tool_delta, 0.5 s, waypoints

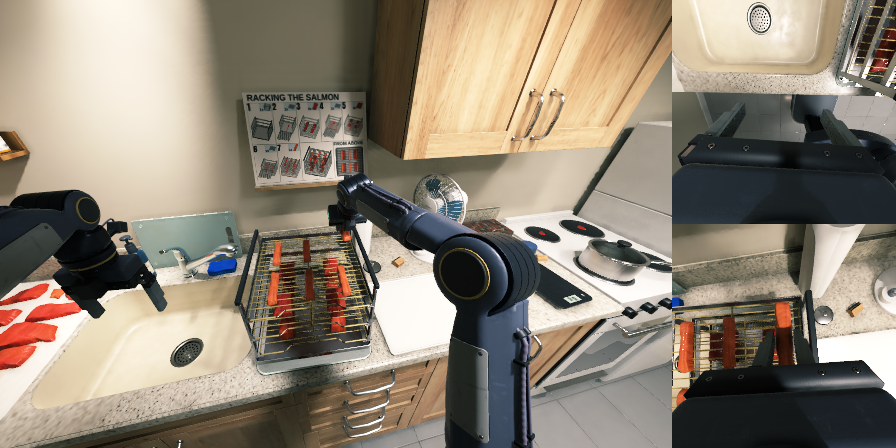R 26 398 615, -8 82 57, 99 0 15, 26. L -427 394 301, 0 100 0, 99 0 14, 110. Base. Head -8 32. Camera 887, 0 53 85, 100 0 0

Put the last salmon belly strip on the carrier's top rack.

R465473563500500500498 L500500500 B500500500
